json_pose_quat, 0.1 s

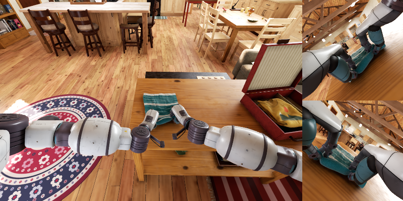R 695 -141 810, 47 9 -88, 85 22 47, 5, tips 21 39 153, 31 64 155, 6 64 154. L 659 -18 810, 47 -9 -88, -85 23 -48, 2, tips 23 -42 154, 31 -66 155, 6 -63 154. Base. Head 0 45. Camera 195 0 1449, 71 0 -71, 0 -100 0
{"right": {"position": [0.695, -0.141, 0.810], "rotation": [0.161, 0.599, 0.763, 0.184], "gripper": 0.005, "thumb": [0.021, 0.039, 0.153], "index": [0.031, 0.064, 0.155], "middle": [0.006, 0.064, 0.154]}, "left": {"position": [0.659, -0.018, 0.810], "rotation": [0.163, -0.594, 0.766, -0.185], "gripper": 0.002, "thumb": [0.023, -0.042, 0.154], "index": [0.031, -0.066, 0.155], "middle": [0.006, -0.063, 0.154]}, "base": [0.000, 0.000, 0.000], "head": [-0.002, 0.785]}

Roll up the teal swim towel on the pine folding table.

{"right": {"position": [0.695, -0.140, 0.809], "rotation": [0.154, 0.600, 0.764, 0.178], "gripper": 0.000, "thumb": [0.026, 0.076, 0.138], "index": [0.029, 0.039, 0.143], "middle": [0.007, 0.053, 0.148]}, "left": {"rotation": [0.159, -0.593, 0.768, -0.182], "gripper": 0.000, "thumb": [0.026, -0.078, 0.138], "index": [0.028, -0.042, 0.143], "middle": [0.007, -0.053, 0.148]}}
